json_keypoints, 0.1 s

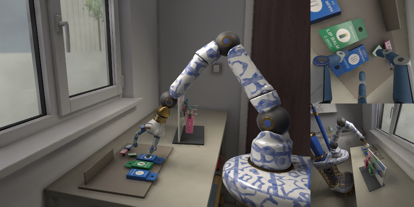R 572 -11 914, 42 7 -90, 58 -79 21, 75, tips 0 -46 147, 40 23 147, -39 23 146. Base. Camera 174 983 1351, 32 -92 -21, -95 -33 -2
{"arm": {"points": [521.3, -19.3, 1022.6, 544.4, 26.6, 904.2, 599.5, -48.5, 924.1], "thumb": [0.0, -45.5, 146.9], "index": [39.9, 22.9, 146.6], "middle": [-39.3, 22.5, 146.3]}, "base": [0.0, 0.0, 0.000]}

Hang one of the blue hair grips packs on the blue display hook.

{"arm": {"points": [523.9, -19.4, 1006.6, 546.6, 26.9, 888.1, 602.4, -48.1, 908.1], "thumb": [0.0, -45.9, 146.1], "index": [40.0, 23.1, 146.6], "middle": [-39.2, 22.5, 146.4]}, "base": [-0.1, -0.2, 0.000]}
